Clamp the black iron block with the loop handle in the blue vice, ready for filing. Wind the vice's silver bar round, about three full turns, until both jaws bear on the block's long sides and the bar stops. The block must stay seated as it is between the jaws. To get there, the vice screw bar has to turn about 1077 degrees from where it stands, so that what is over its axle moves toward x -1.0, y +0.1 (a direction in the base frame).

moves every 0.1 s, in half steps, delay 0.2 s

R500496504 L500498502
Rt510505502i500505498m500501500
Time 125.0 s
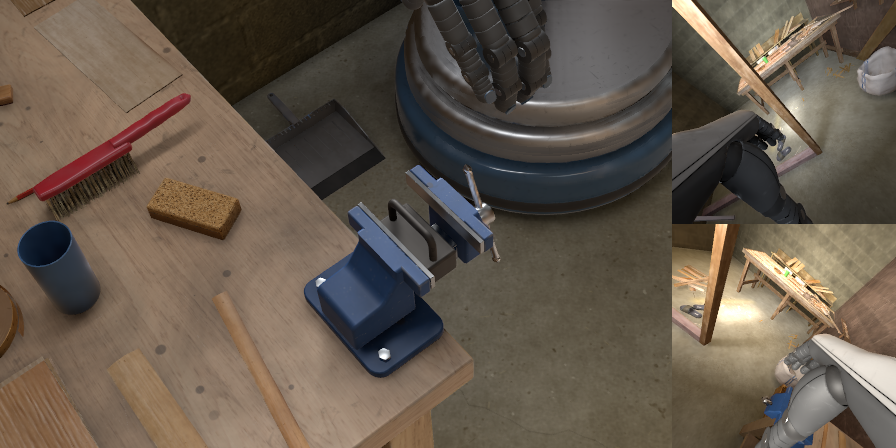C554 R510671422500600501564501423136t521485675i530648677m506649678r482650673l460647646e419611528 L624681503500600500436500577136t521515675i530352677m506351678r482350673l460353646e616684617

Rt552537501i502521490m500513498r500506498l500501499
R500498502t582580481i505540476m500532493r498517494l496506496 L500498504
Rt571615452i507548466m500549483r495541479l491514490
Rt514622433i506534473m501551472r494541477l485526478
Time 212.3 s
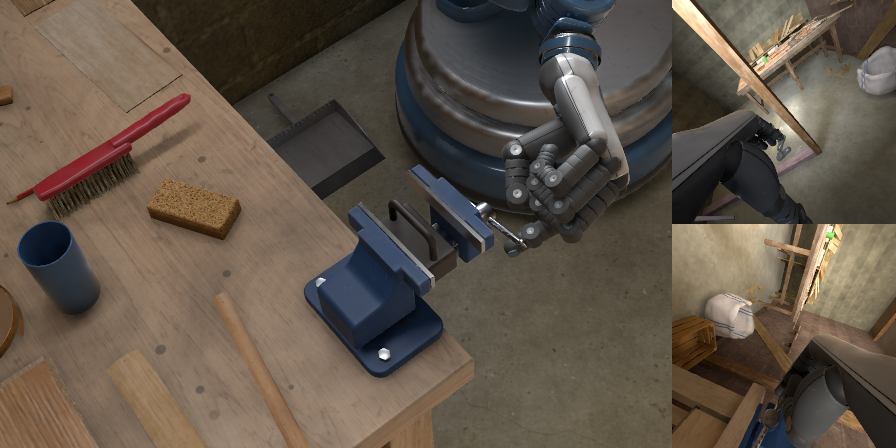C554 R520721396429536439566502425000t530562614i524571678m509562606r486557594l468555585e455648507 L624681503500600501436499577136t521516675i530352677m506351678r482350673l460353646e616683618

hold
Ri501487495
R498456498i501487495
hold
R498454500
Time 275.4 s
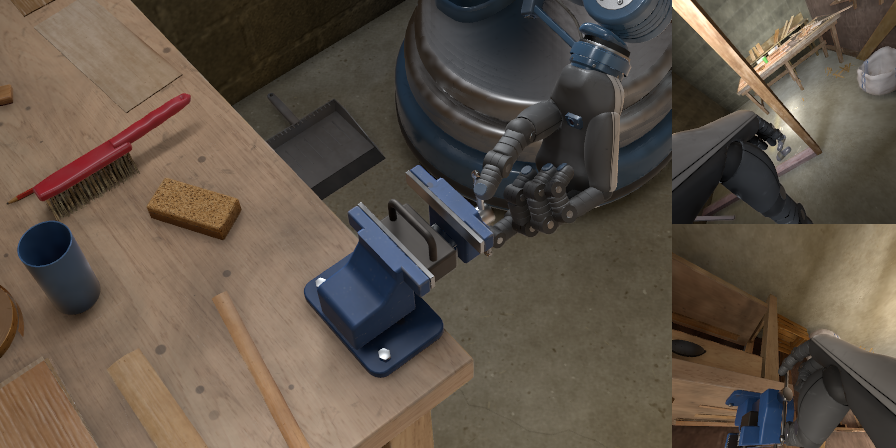C554 R512722407421505439526593473045t489522671i533614679m509562604r486558592l470556583e491679536 L624681503500600500436500577136t521516675i530352677m506351678r482350673l460353646e615683617

hold
R497488486474500479500
hold
R497488488474500479500
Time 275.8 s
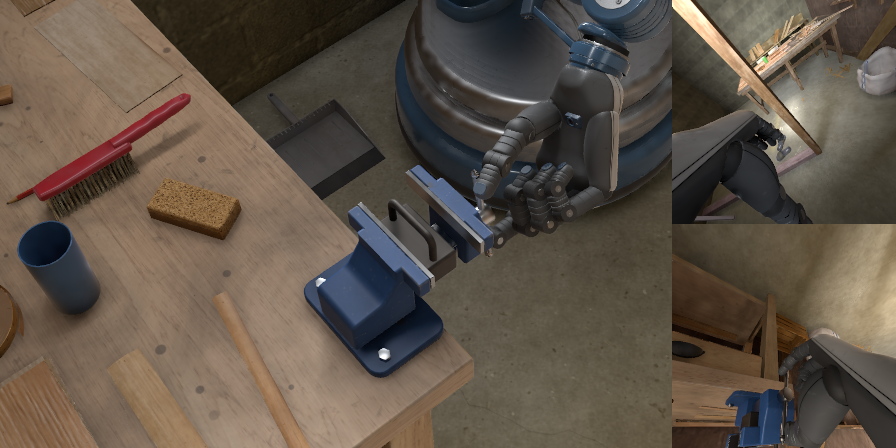C554 R512722407421505439527592472045t489522671i533614679m509562604r486558592l470556583e490679537 L624681503500600500436500577136t521516675i530352677m506351678r482350673l460353646e615683617

hold
R497488486474500479500
hold
R497486488474502479500
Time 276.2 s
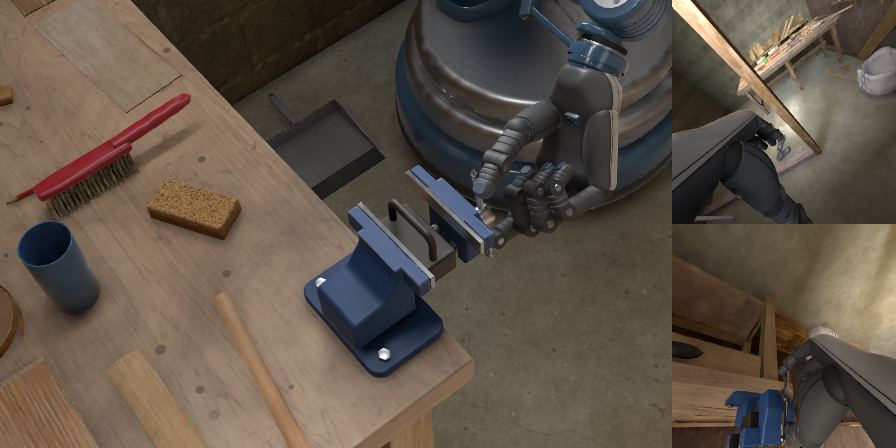C554 R512723407421505439528591471045t489522671i533614679m509562604r486558592l470556583e490679537 L624681503500600500436500577136t521516675i530352677m506351678r482350673l460353646e615683617

hold
R497488488474500479500
R495488488474500479500
R495486488474500479500
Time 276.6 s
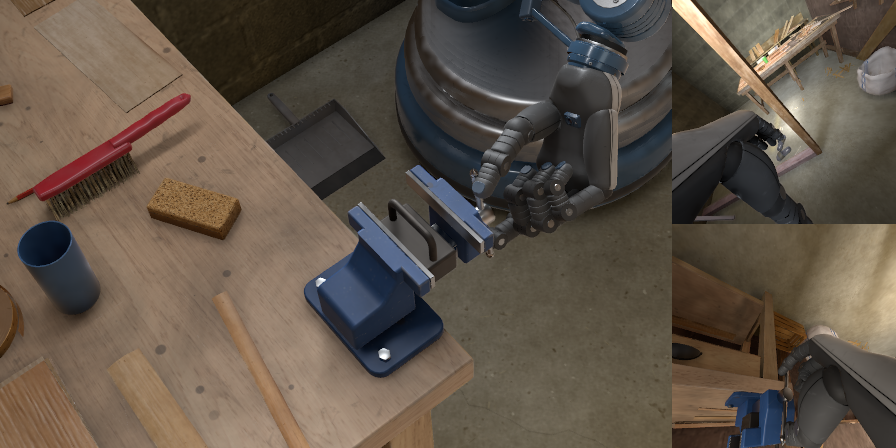C554 R512723407421505439529591470045t489522671i533614679m509562604r486558592l470556583e490679538 L624681503500600501436500577136t521516675i530352677m506351678r482350673l460353646e615683617

hold
R497488488474500479500
hold
R497486488474500479500
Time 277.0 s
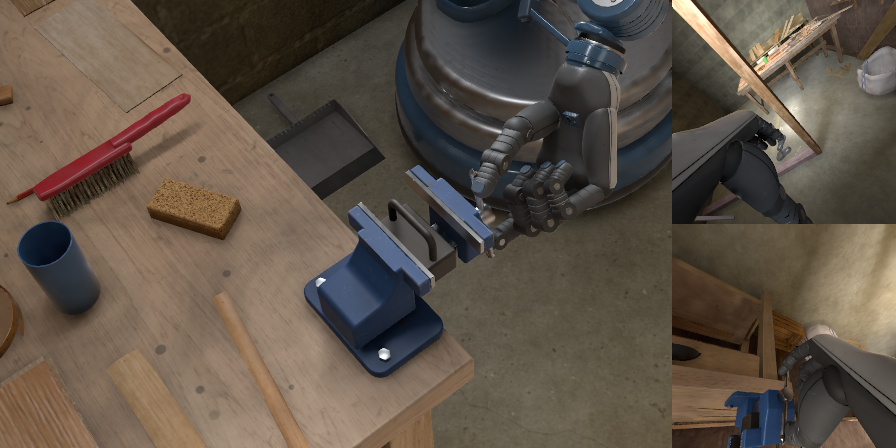C554 R512723407421505439530590468044t489522671i533614679m509562604r486558592l470556583e490679539 L624681503500600500436500577136t521516675i530352677m506351678r482350673l460353646e615683617

hold
R495488488474500479500
hold
R495486488474502479500
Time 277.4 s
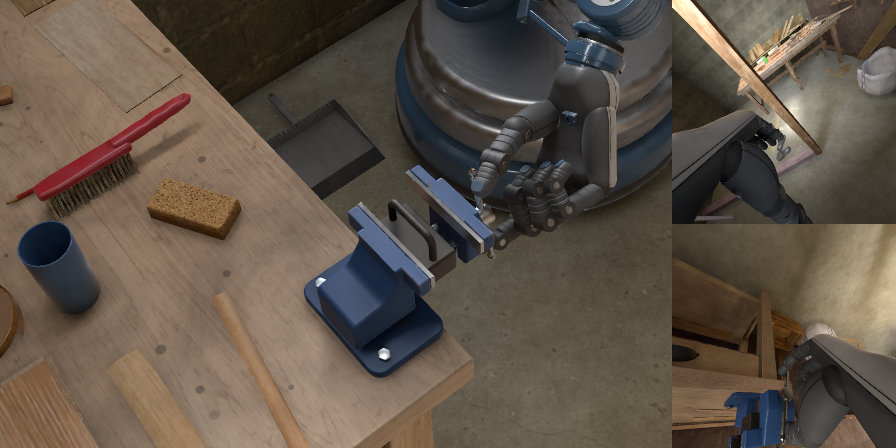C554 R512723407421505438531589467044t489522671i533614679m509562604r486558592l470556583e489679539 L624681503500600501436500577136t521516675i530352677m506351678r482350673l460353646e615683617

R497488488474502479500
R497488488474500479500
R495486488474500479500
R495486488474500479500
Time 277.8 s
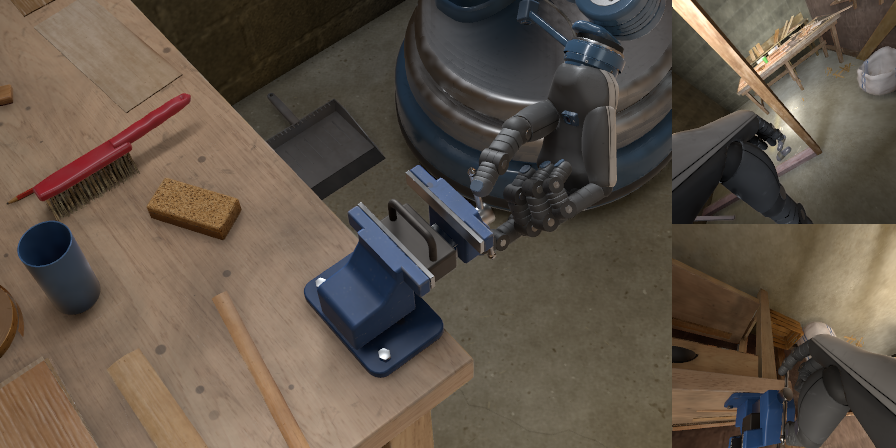C554 R512723407421505439532588466044t489522671i533614679m509562604r486558592l470556583e489679540 L624681503500600500436500577136t521516675i530352677m506351678r482350673l460353646e615683617

hold
R495486488474500479500
hold
R495486488474500479500
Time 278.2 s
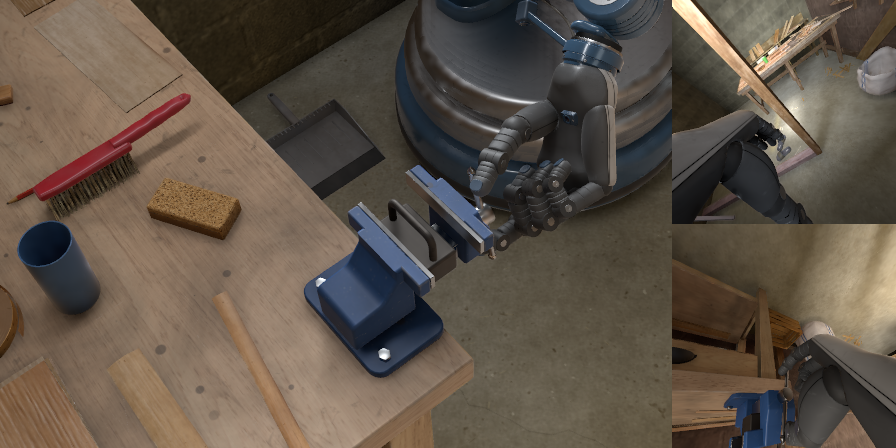C554 R512723407421505438533588465044t489523671i533615679m509562604r486558592l470556583e489679540 L624681503500600501436500577136t521516675i530352677m506351678r482350673l460353646e615683617

hold
R497486488474500479500
hold
R495486488474500479500
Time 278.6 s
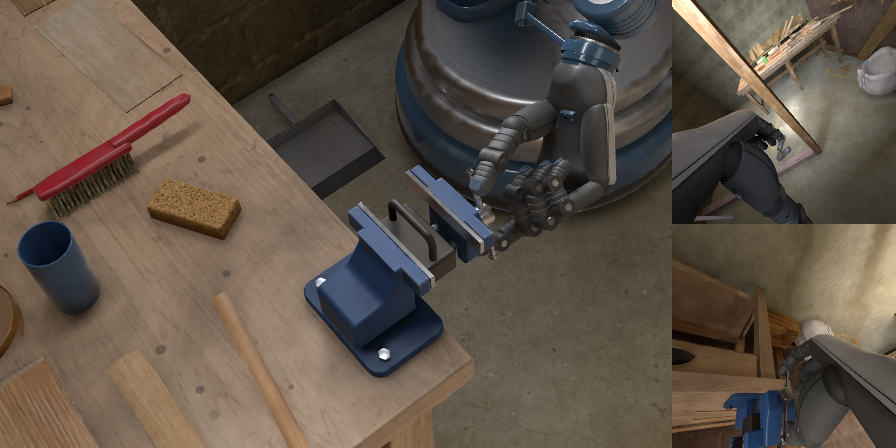C554 R512723407422505438534587464044t489523671i533615679m509562604r486558592l470556583e489679541 L624681503500600501436500577136t521516675i530352677m506351678r482350673l460353646e615683617

hold
R495486488474500479500
hold
R497486488474502479500
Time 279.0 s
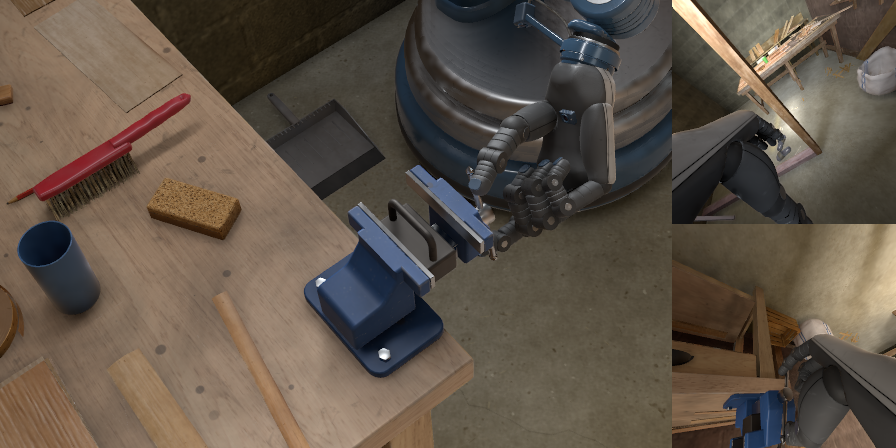C554 R512723407422505438535586463044t489523671i533615679m509562604r486558592l470556583e488679541 L624681503500600500436500577136t521516675i530352677m506351678r482350673l460353646e615683617

R497486488474502479500
R495486488474500479500
R495486488
hold
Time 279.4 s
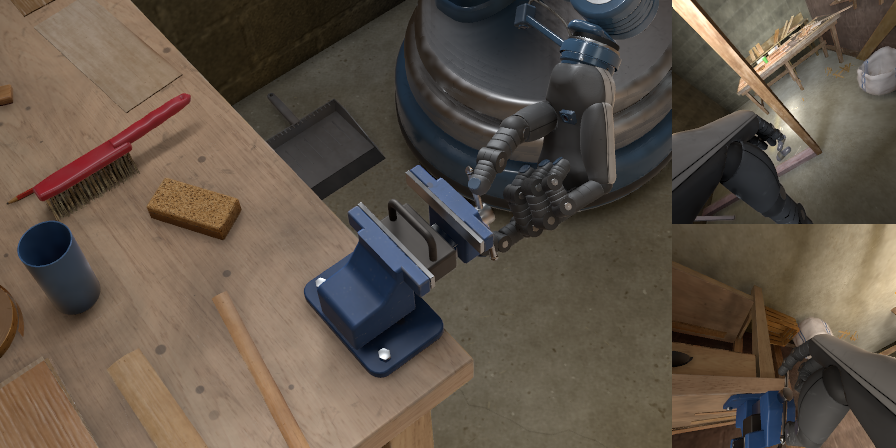C554 R512723407421505438535585461044t489523671i533615679m509562604r486558592l470556583e489679542 L624681503500600501436500577136t521516675i530352677m506351678r482350673l460353646e615683617

hold
R495486488476500478500
hold
R495486488474500479500
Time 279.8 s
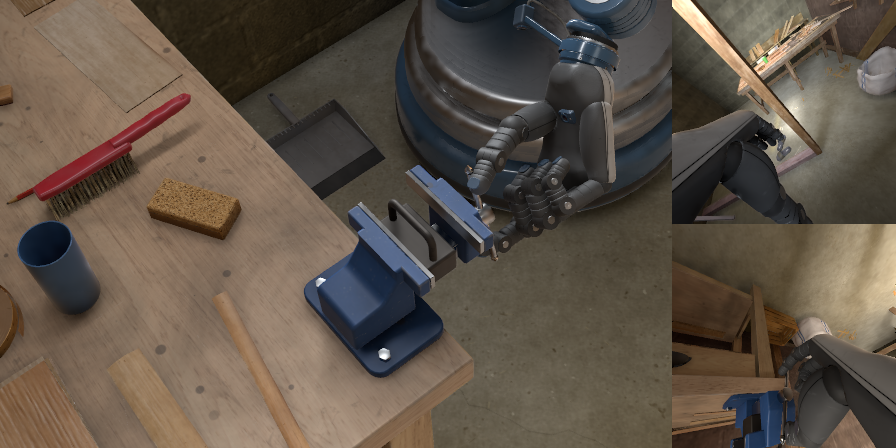C554 R512723407422504438536585461044t489523671i533615679m509562604r486558592l470556583e488679542 L624681503500600501436500577136t521516675i530352677m506351678r482350673l460353646e615683617

hold
R495486487476500478500
hold
R495484487476500478500
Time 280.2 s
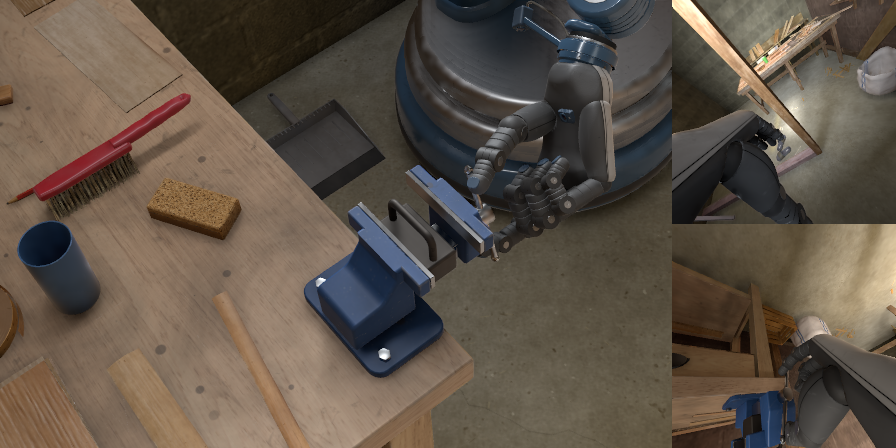C554 R512723407422505438537584460044t489523671i533615679m509562604r486558592l470556583e488679542 L624681503500600501436500577136t521516675i530352677m506351678r482350673l460353646e615683617

hold
R495484487476500478500
R495484487474500479500
hold
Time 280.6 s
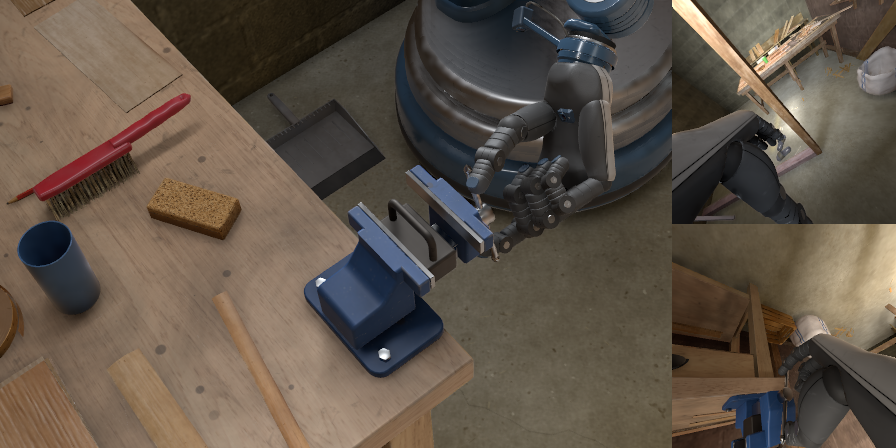C554 R512723407422505438538583459044t489523671i533615679m509562604r486558592l470556583e488679543 L624681503500600501436500577136t521516675i530352677m506351678r482350673l460353646e615683617

R495484487476498478500
hold
R495484487475500476500
R495484487475500476500
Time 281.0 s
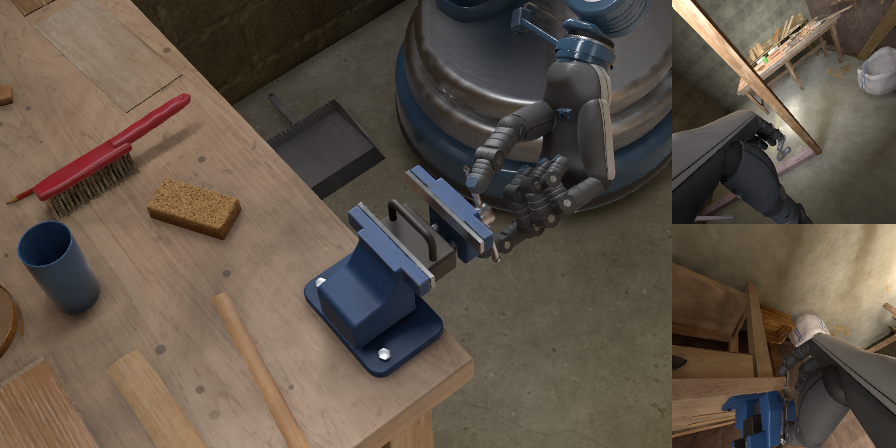C554 R512723407422505437539582458044t489523671i533615679m509562604r486558592l470556583e488679543 L624681503500600500436500577136t521516675i530352677m506351678r482350673l460353646e615683617

hold
R493484487476498478500
R493484487475498476500
R494482485475500476500
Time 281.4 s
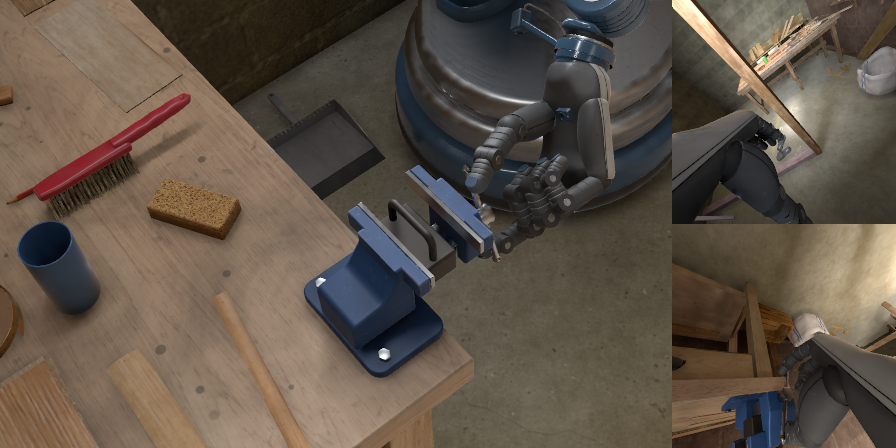C554 R512723407422505438539581457044t489523671i533615679m509562604r486558592l470556583e488679544 L624681503500600501436500577136t521516675i530352677m506351678r482350673l460353646e615683617

R494482485475500476500
hold
R492484485475498476500
hold
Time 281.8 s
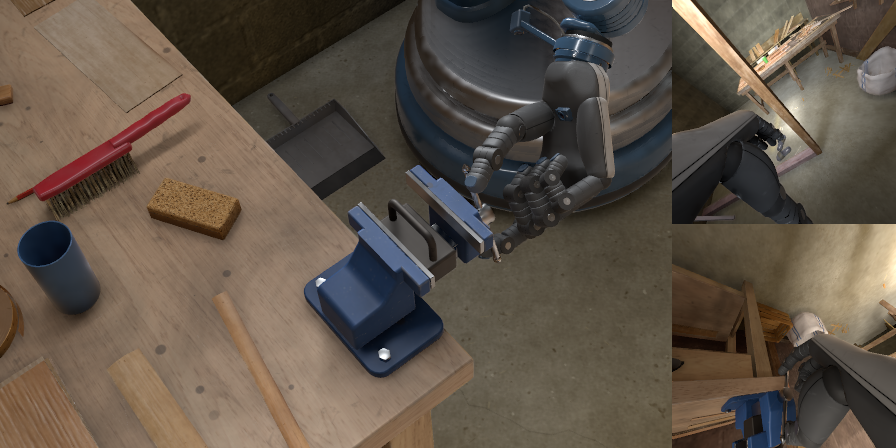C554 R512723407422505437540580456044t489523670i533615679m509562604r486558592l470556583e487679544 L624681503500600501436500577136t521516675i530352677m506351678r482350673l460353646e615683617

R493484487475500476500
R494484485475500476500
R494484485475498476500
R493482487475498476500
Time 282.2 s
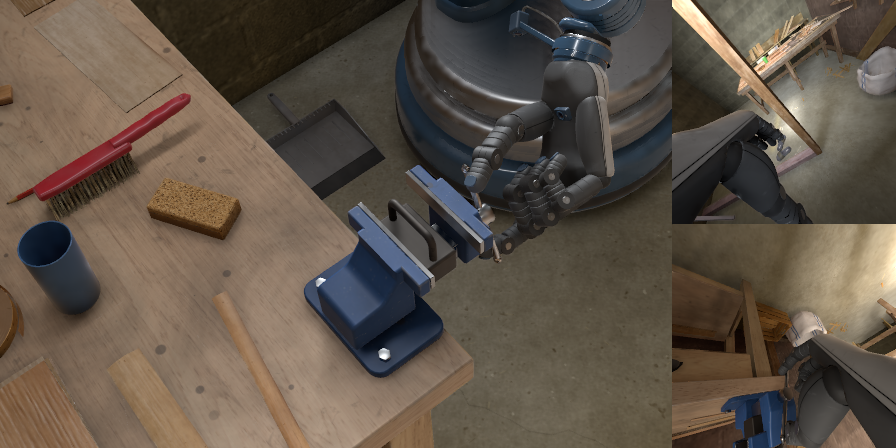C554 R512723407422505437541579455044t489523670i533615679m509562604r486558592l470556583e487679545 L624681503500600501436500577136t521516675i530352677m506351678r482350673l460353646e615683617

R493482487475500476500
R492484485475500476500
hold
R493484487473498477500
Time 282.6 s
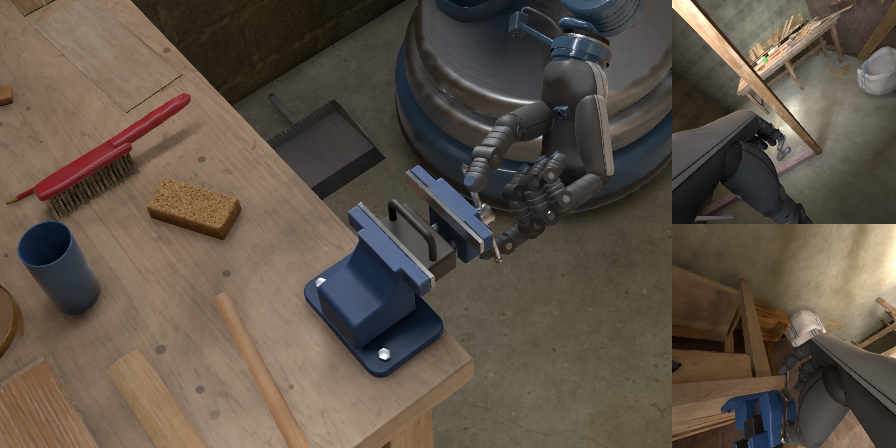C554 R512723407422505437542578454044t489524670i533615679m509562604r486558592l470556583e487679545 L624681503500600501436500577136t521516675i530352677m506351678r482350673l460353646e615683617

hold
R495482487475500476500
R494482485475500476500
hold
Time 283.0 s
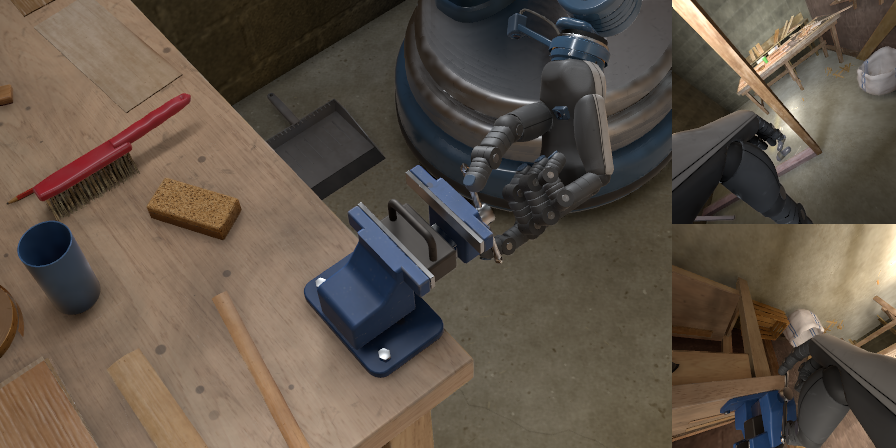C554 R512723407423504437543577453044t489524670i533615679m509562604r486558592l470556583e487679546 L624681503500600500436500577136t521516675i530352677m506351678r482350673l460353646e615683617

R493482487473498477500
hold
hold
R493482487475500476500
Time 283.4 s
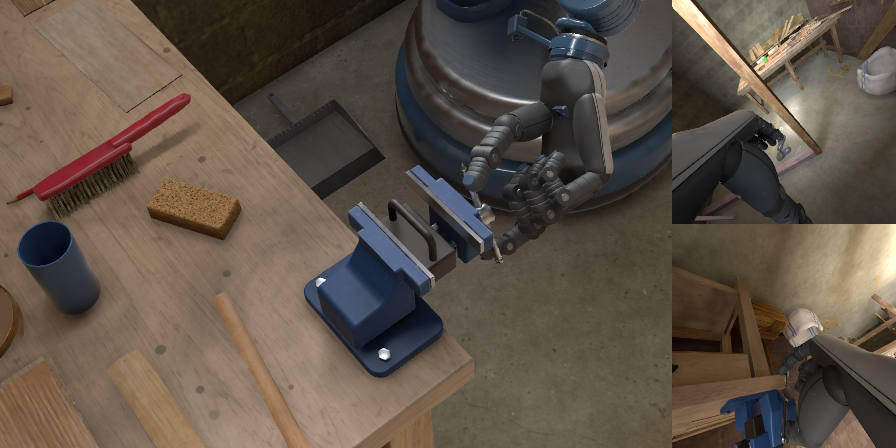C554 R512723407423504437544576452043t489524670i533615679m509562604r486558592l470556583e487679546 L624681503500600501436500577136t521516675i530352677m506351678r482350673l460353646e615683617

R493484487473500477500
hold
R493482487475498476500
hold
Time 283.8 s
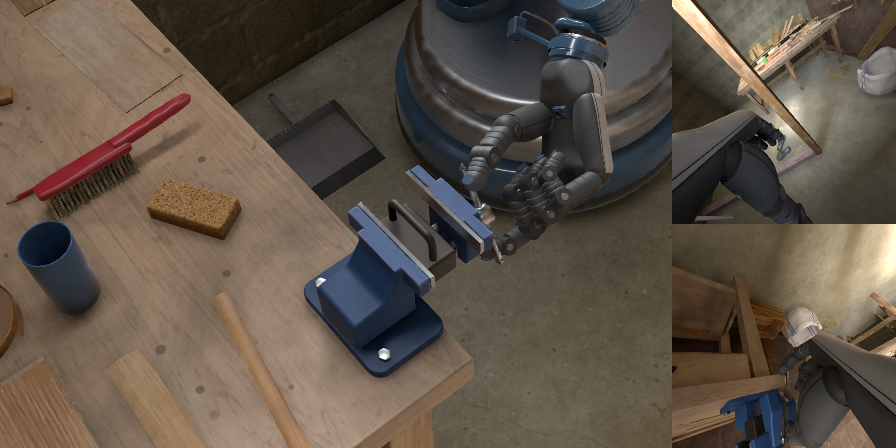C554 R512723407422504437544575451044t489524670i533615679m509562604r486558592l470556583e487679547 L624681503500600501436500577136t521516675i530352677m506351678r482350673l460353646e615683617

R493482487473500477500
hold
hold
R493482487473498477500
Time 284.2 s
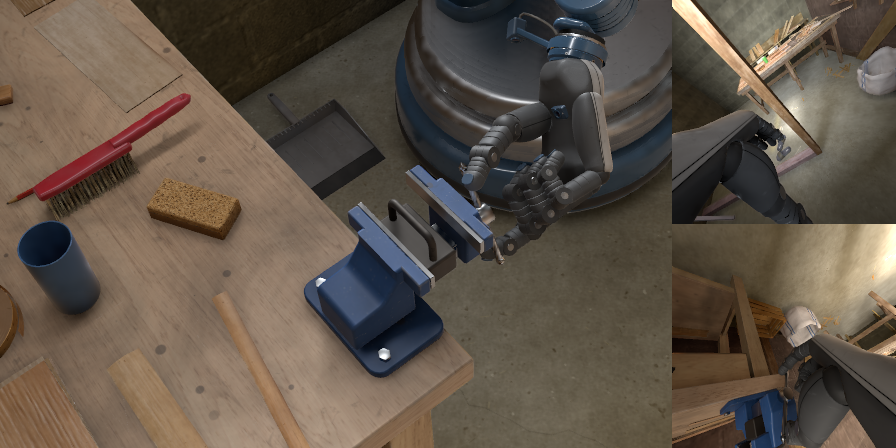C554 R512723407422504437545574450043t489524670i533615679m509562604r486558592l470556583e487679547 L624681503500600501436500577136t521516675i530352677m506351678r482350673l460353646e615683617

hold
R493482487473500477500
R493482487473500477500
hold
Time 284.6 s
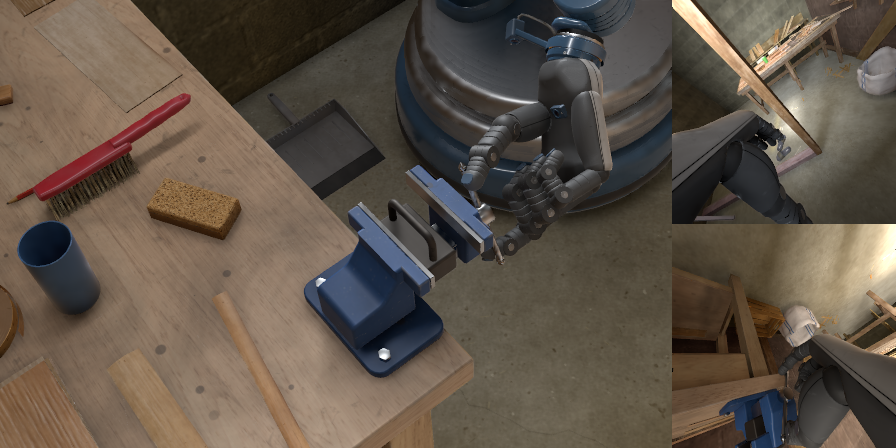C554 R512723407423504437546573449043t489524670i533615679m509562604r486558592l470556583e486679548 L624681503500600501436500577136t521516675i530352677m506351678r482350673l460353646e615683617

R493482487473498477500
hold
R493482487473500477500
hold
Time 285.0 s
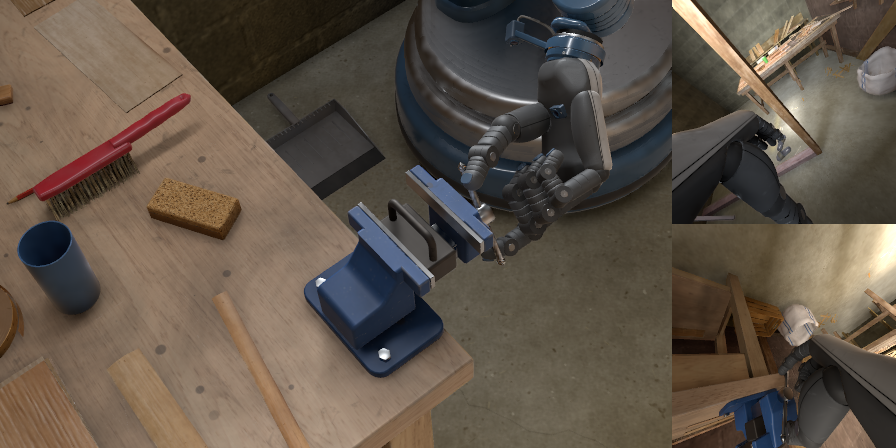C554 R512723407423504436546572448043t488524670i533615679m509562604r486558592l470556583e487679548 L624681503500600501436500577136t521516675i530352677m506351678r482350673l460353646e615683617

R493482487473500477500
hold
R493482487473498477500
hold
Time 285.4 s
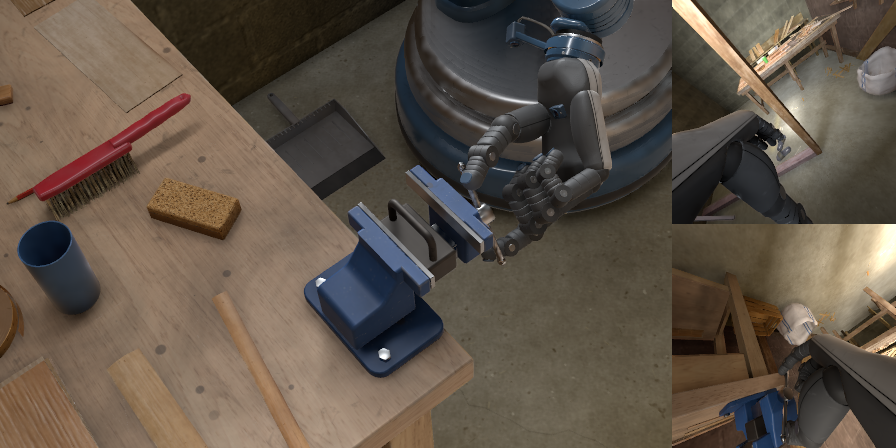C554 R512723407423504437547571447043t488524670i533615679m509562604r486558592l470556583e487679549 L624681503500600501436500577136t521516675i530352677m506351678r482350673l460353646e615683617

R493482487473500477500
R493482487473500477500
hold
R493480487473500477500
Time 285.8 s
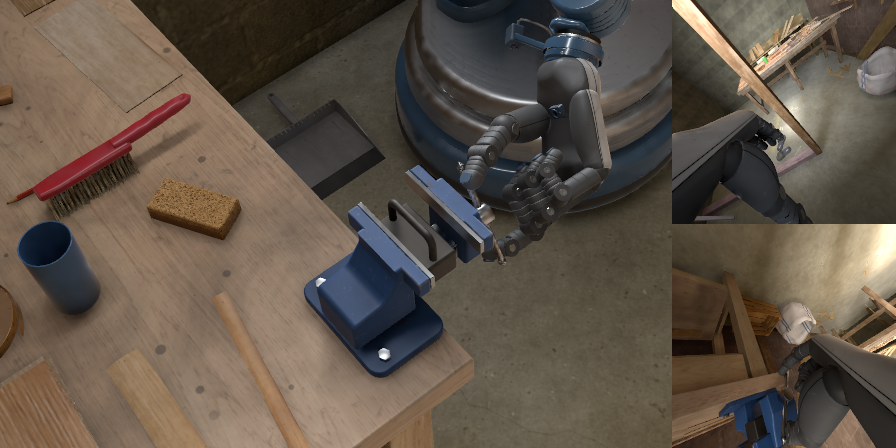C554 R512723407423504437548570446043t488524670i534615679m509562604r486558592l470556583e487679549 L624681503500600501436500577136t521516675i530352677m506351678r482350673l460353646e615683617

hold
R493482487473498477500
R493482487473498477500
R493480487473500477500
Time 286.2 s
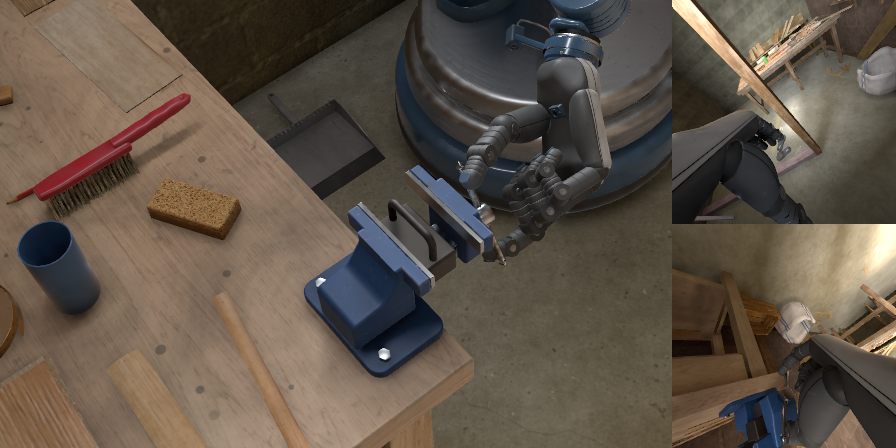C554 R512723407423504437548569446043t489524670i534615679m509562604r486558592l470556583e487679550 L624681503500600501436500577136t521516675i530352677m506351678r482350673l460353646e615683617

R493480487473500477500
hold
R493480487473498477500
hold
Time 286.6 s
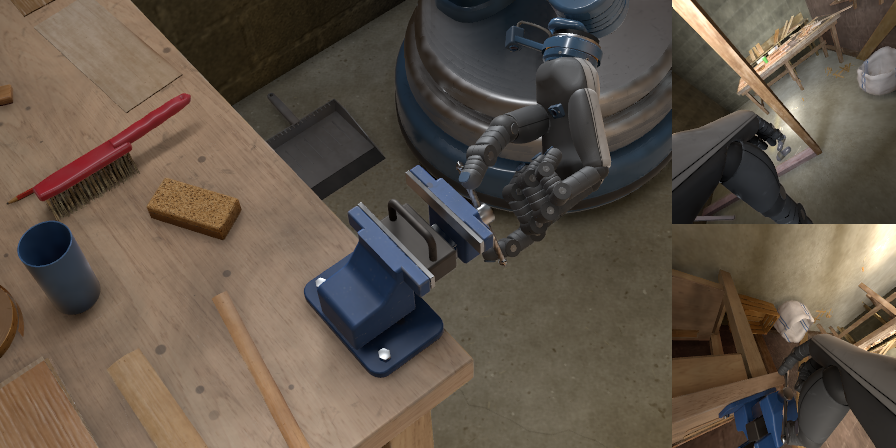C554 R512723407423504436549568445043t488524670i533615679m509562604r486558592l470556583e487679550 L624681503500600501436500577136t521516675i530352677m506351678r482350673l460353646e615683617

R493480487473500477500
R493482487473500477500
hold
hold
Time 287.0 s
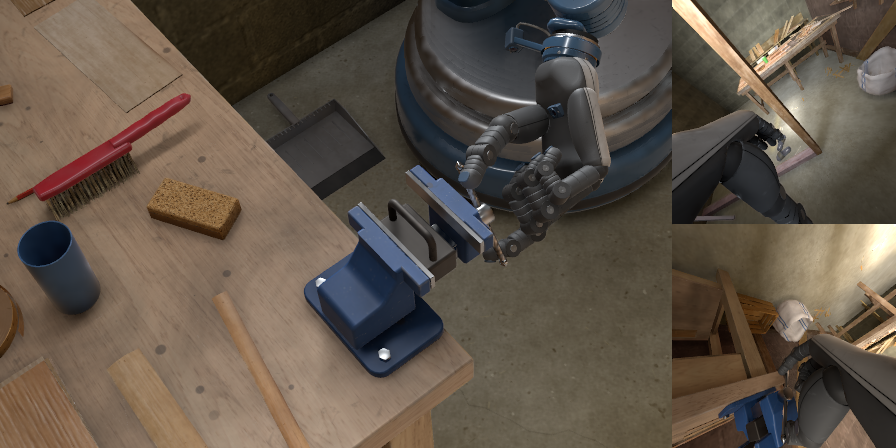C554 R512723407423504437549566444043t488524670i534615679m509562604r486558592l470556583e487679551 L624681503500600501436500577136t521516675i530352677m506351678r482350673l460353646e615683617

hold
R491480487473498477500
hold
hold
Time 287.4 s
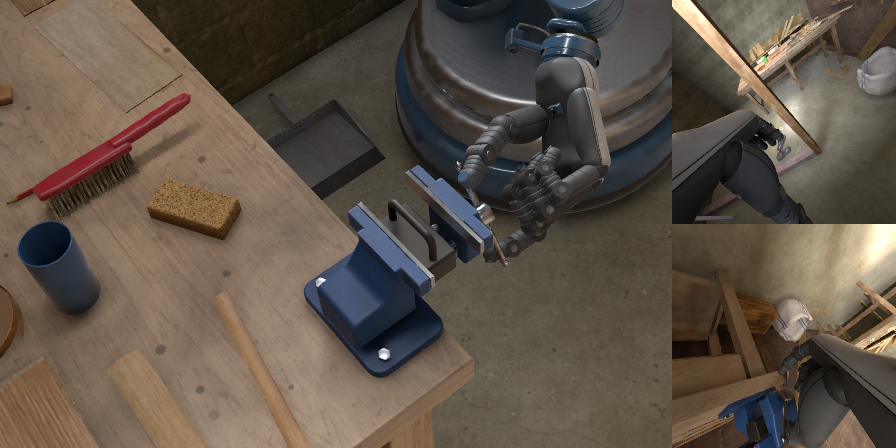C554 R512723407423504436550566443043t489524670i533615679m509562604r486558592l470556583e487679551 L624681503500600501436500577136t521516675i530352677m506351678r482350673l460353646e615683617

R493480487475500476500
R493480487473500477500
hold
R491480487473498477500
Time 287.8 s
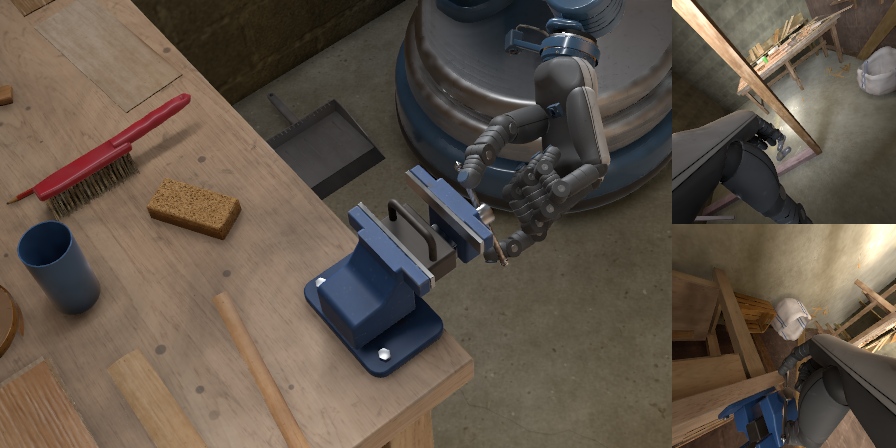C554 R512723407423504437550564442043t488524670i534615679m509562604r486558592l470556583e487679551 L624681503500600501436500577136t521516675i530352677m506351678r482350673l460353646e615683617

hold
hold
hold
R491480487473498477500
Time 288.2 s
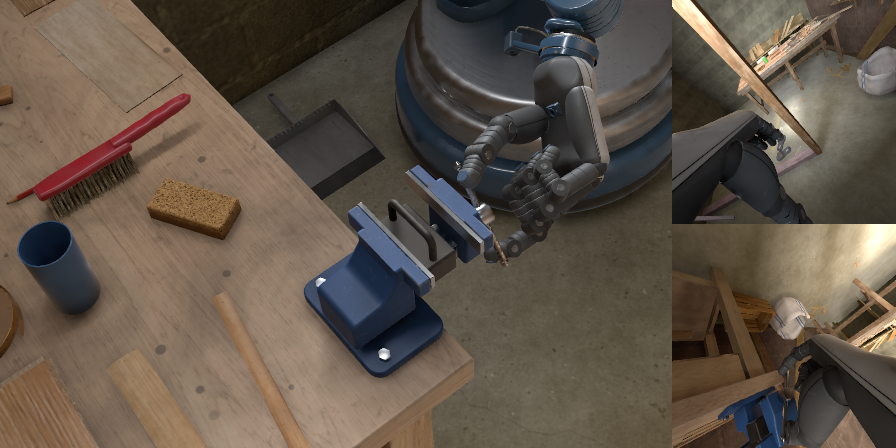C554 R512723407423503436551563442043t488524670i534615679m509562604r486558592l470556583e487680552 L624681503500600501436500577136t521516675i530352677m506351678r482350673l460353646e615683617

hold
hold
R490480485473500477500
hold
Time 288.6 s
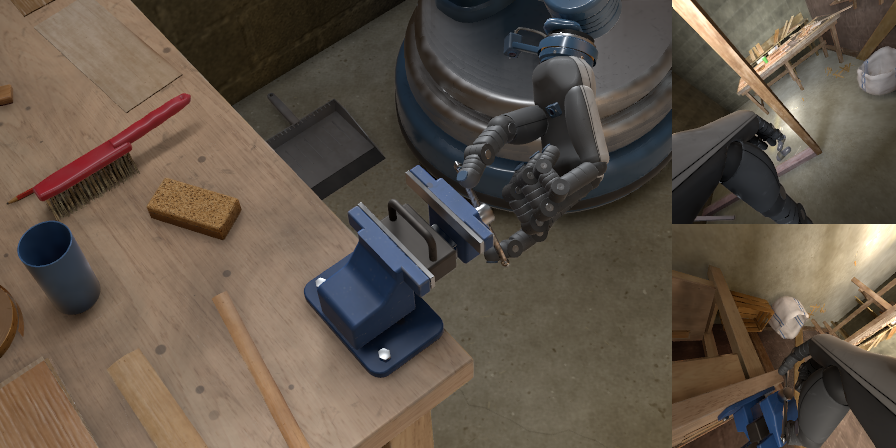C554 R512723407423503436552562441043t488524670i534615679m509562604r486558592l470556583e487679552 L624681503500600501436500577136t521516675i530352677m506351678r482350673l460353646e615683617

hold
R488478485474498479500
hold
R488478485473498477500
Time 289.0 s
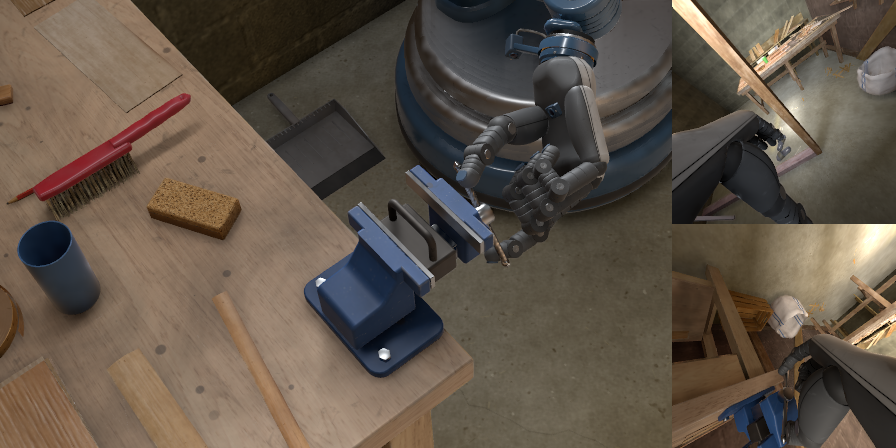C554 R512723407423504436552561440043t488524670i534615679m509562604r486558592l470556583e487680553 L624681503500600501436500577136t521516675i530352677m506351678r482350673l460353646e615683617

hold
hold
R488478485474498479500
hold
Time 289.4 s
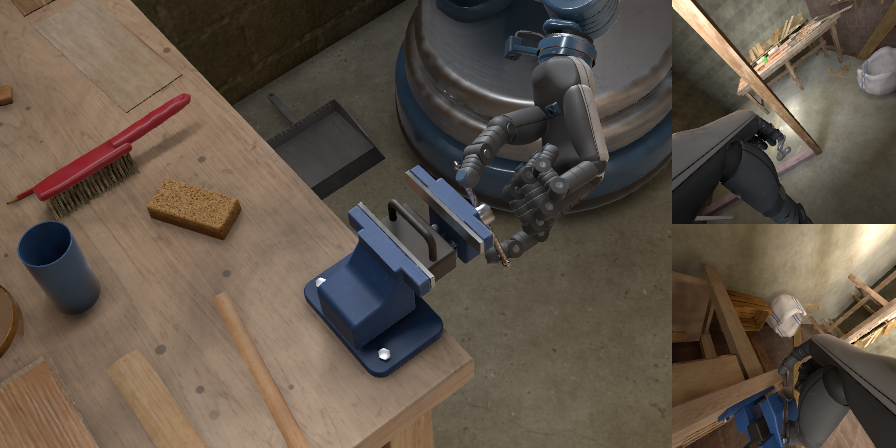C554 R512723407423504436553560440043t488524670i534615679m509562604r486558592l470556583e487680553 L624681503500600501436500577136t521516675i530352677m506351678r482350673l460353646e615683617

R488478485473498477500
hold
hold
R488478485474498479500
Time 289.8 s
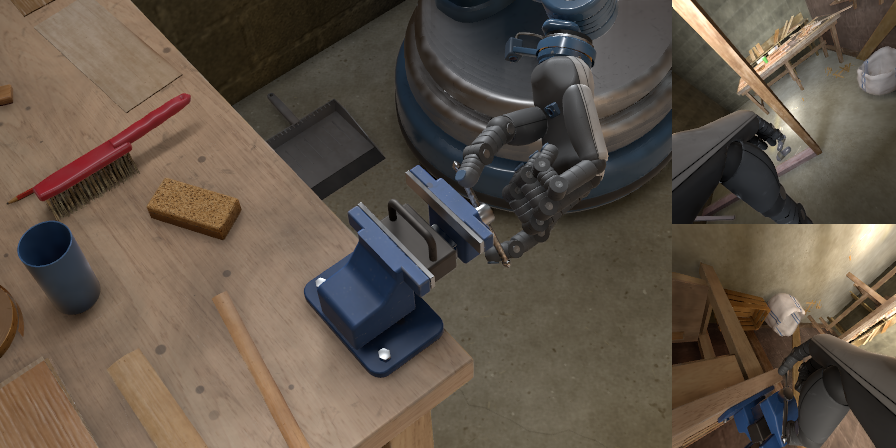C554 R512724407423504436554558439043t487524670i534615679m509562604r486558592l470556583e487680553 L624681503500600501436500577136t521516675i530352677m506351678r482350673l460353646e615683617

hold
hold
R489478487474498481500
hold
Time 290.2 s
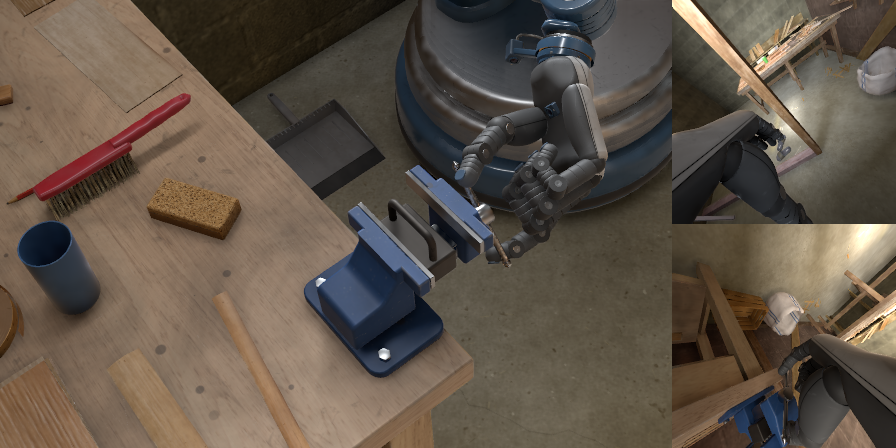C554 R512724407423504436554557438043t487524670i534615679m509562604r486558592l470556583e488680554 L624681503500600501436500577136t521516675i530352677m506351678r482350673l460353646e615683617

R489478487474496479500
hold
hold
R488476485474498481500
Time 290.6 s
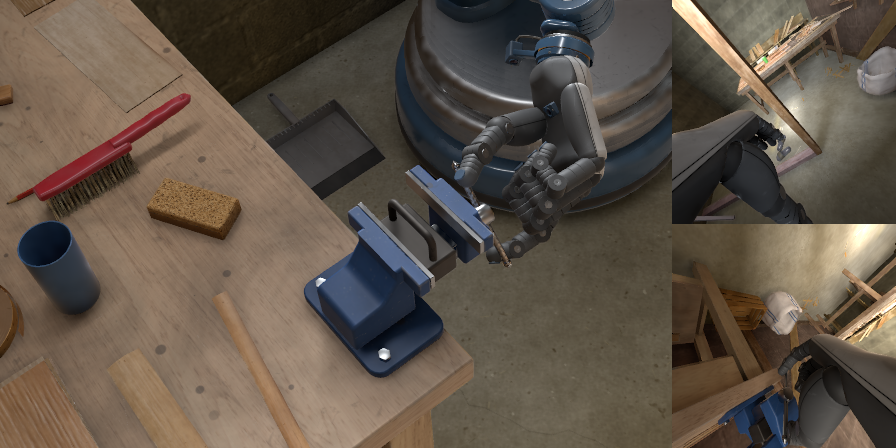C554 R512724407423504436555555437042t486525670i534615679m509562604r486558592l470556583e488680554 L624681503500600501436500577136t521516675i530352677m506351678r482350673l460353646e615683617

hold
hold
R489476487474496483500
hold
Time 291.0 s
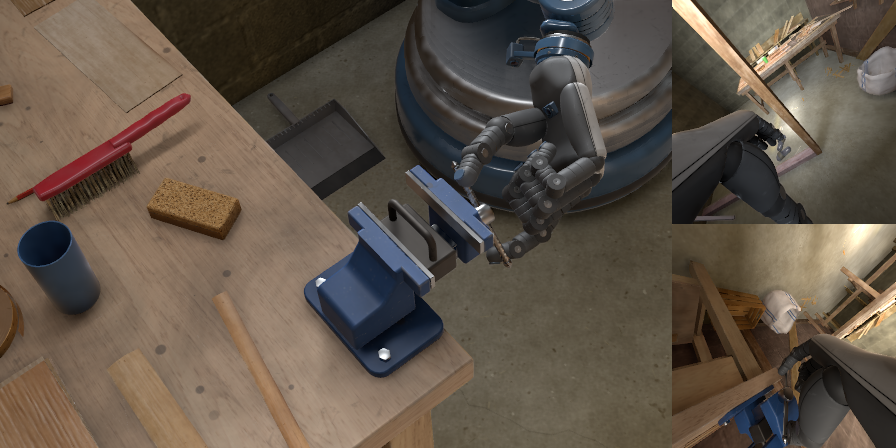C554 R512724407423504437555553436042t487525670i534615679m509562604r486558592l470556583e488680555 L624681503500600501436500577136t521516675i530352677m506351678r482350673l460353646e615683617

R489476487474496481500
hold
hold
R489476487474496483500
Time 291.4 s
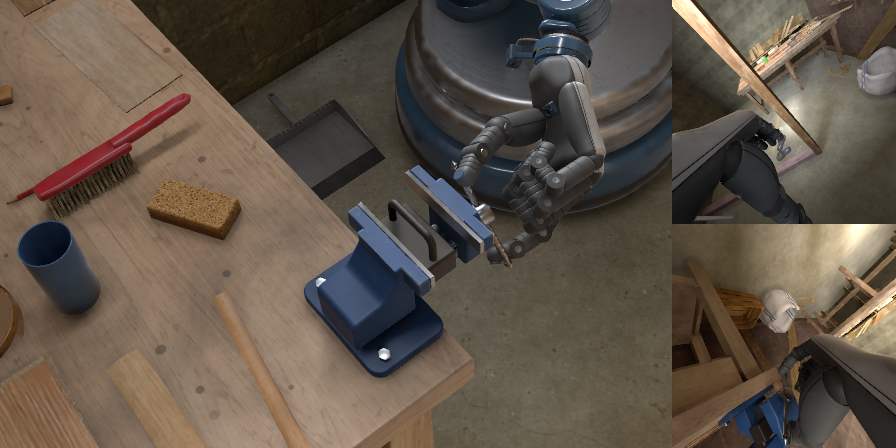C554 R512724407423505436556551435042t486525669i534615679m509562604r486558592l470556583e488680555 L624681503500600501436500577136t521516675i530352677m506351678r482350673l460353646e615683617

hold
L500498504
R489476487474496485500
hold
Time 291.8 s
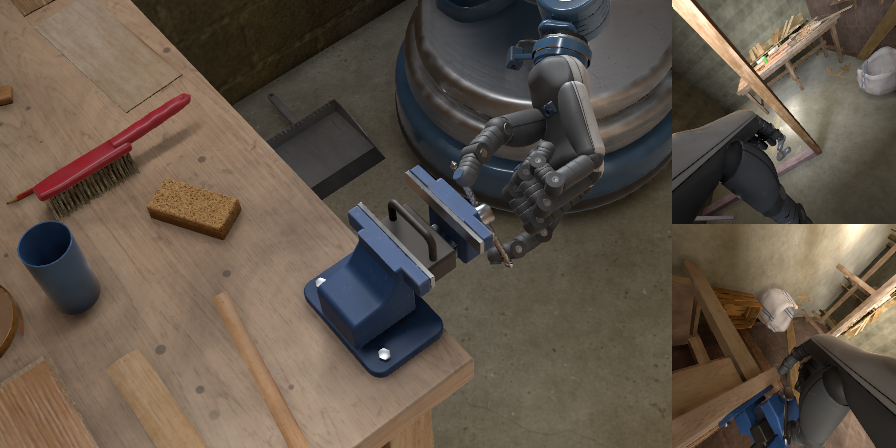C554 R512724407423505436557550435042t486525669i534615679m509562604r486558592l470556583e488680556 L624681503500600501436500577136t521516675i530352677m506351678r482350673l460353646e615683617

R489476487474496483500
hold
hold
R487474487474496487500
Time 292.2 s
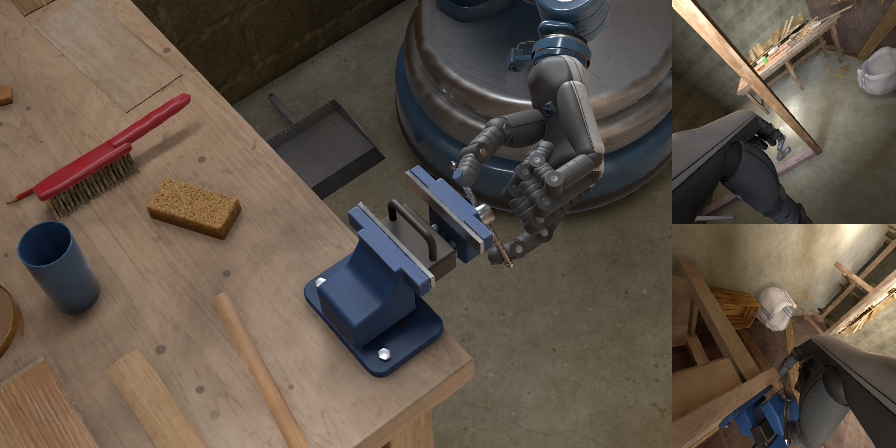C554 R512724407423505437558548434042t485525669i534614679m509562604r486558592l470556583e488680556 L624681503500600501436500577136t521516675i530352677m506351678r482350673l460353646e615683617

hold
hold
R487476487474496487500
hold
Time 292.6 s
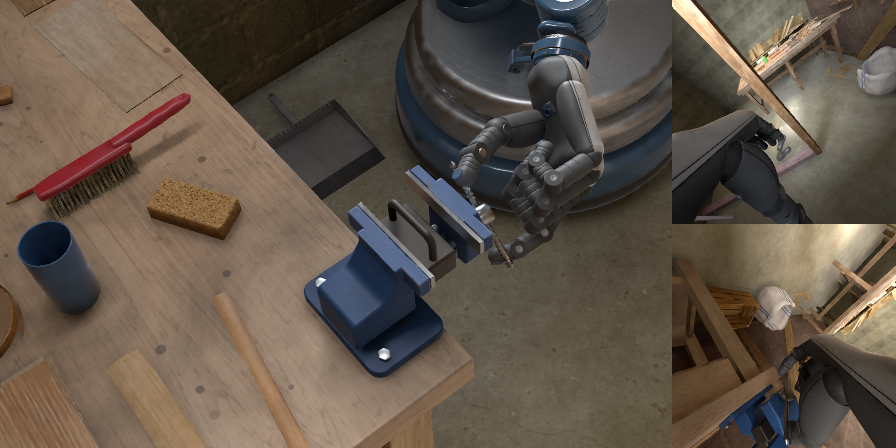C554 R512724407423505437558547433042t485525669i534614679m509562604r486558592l470556583e489680557 L624681503500600501436500577136t521516675i530352677m506351678r482350673l460353646e615683617

R487474487474496487500
R487474487474496487500
hold
hold
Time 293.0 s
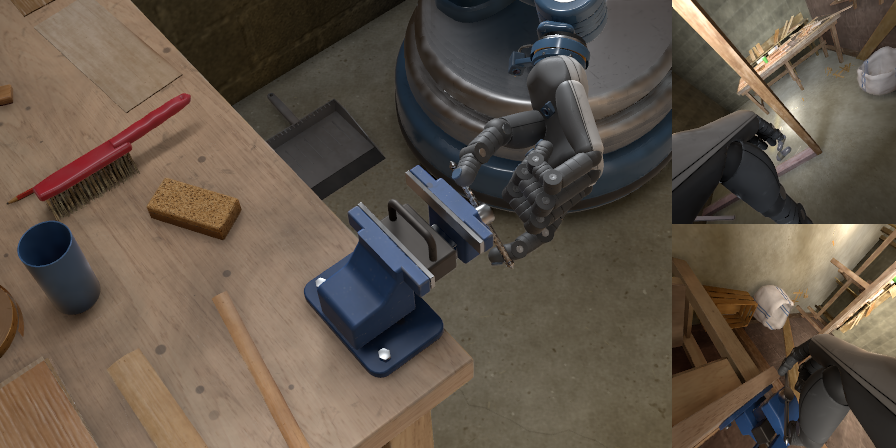C554 R512724407423505437558544432042t485525669i534614679m509562604r486558592l470556583e489680557 L624681503500600501436500577136t521516675i530352677m506351678r482350673l460353646e615683617

R487474487475494489500
hold
hold
R487474487475496489500
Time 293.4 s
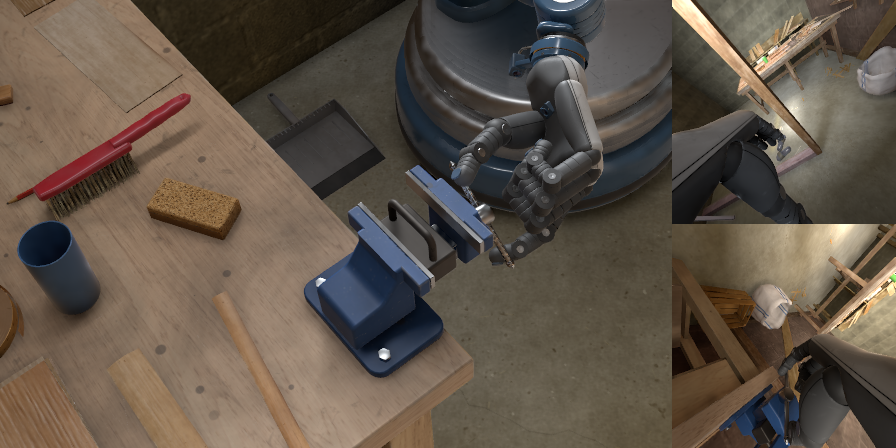C554 R512724407423506437559543432041t484525669i534614679m509562604r486558592l470556583e489680557 L624681503500600501436500577136t521516675i530352677m506351678r482350673l460353646e615683617

hold
hold
R487474489475494491500
hold
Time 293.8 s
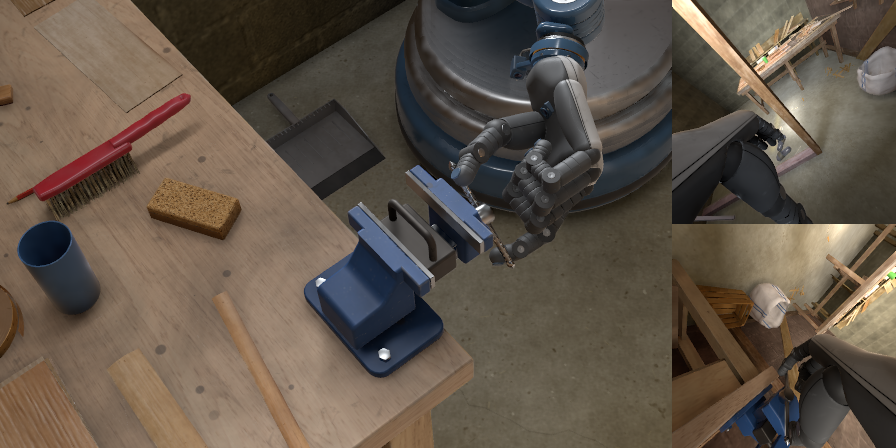C554 R512724407423506437560541431041t484525669i534613679m509562604r486558592l470556583e489681558 L624681503500600501436500577136t521516675i530352677m506351678r482350673l460353646e615683617

hold
R485472490477496490500
R485472490475496491500
hold
